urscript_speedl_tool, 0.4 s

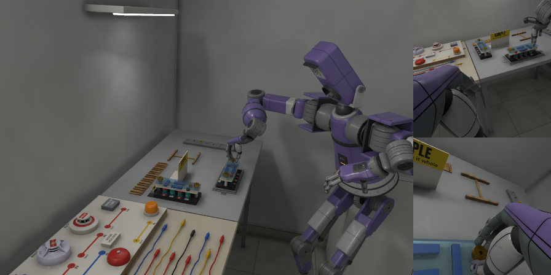R 167 672 1542, -1 100 2, -68 -2 74, 22, tips 15 28 124, 23 66 126, 6 64 126, -10 44 56. L 486 520 999, 10 91 41, 97 0 -25, 96, tips 15 12 123, 21 -106 124, 4 -106 125, -13 -107 122. Base. Camera 1582, 2 35 94, 100 -5 0

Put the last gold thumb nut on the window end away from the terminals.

speedl(in_tool([-0.001, 0.003, 0.001, 0.02, 0.03, -1.91]), a=5) # right
rq_move(166) # right
set_thumb([0.000, -0.012, 0.000]) # right
set_index([0.000, 0.010, -0.002]) # right
set_middle([0.002, 0.022, -0.002]) # right
set_ring([0.000, -0.003, 0.012]) # right
speedl(in_tool([0.000, 0.000, 0.000, 0.00, 0.00, 0.00]), a=5) # left
rq_move(0) # left
set_thumb([0.000, 0.000, 0.000]) # left
set_index([0.000, 0.000, 0.000]) # left
set_middle([0.000, 0.000, 0.000]) # left
set_ring([0.000, 0.000, 0.000]) # left
set_base([0.000, 0.000, 0.000])
